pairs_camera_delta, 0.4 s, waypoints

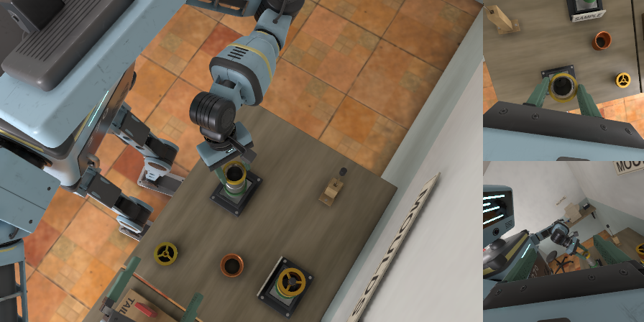R -122 195 808, 45 -82 34, 79 55 27, 110. L -16 24 1158, 19 58 79, -85 51 -16, 53. Camera 1268, -1 -32 -95

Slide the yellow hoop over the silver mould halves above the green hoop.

R: position x=+0 y=+0 z=+0 | L: position x=+0 y=+9 z=+28 rotation rx=-0.2 ry=+0.3 rz=-0.1 grip=-10
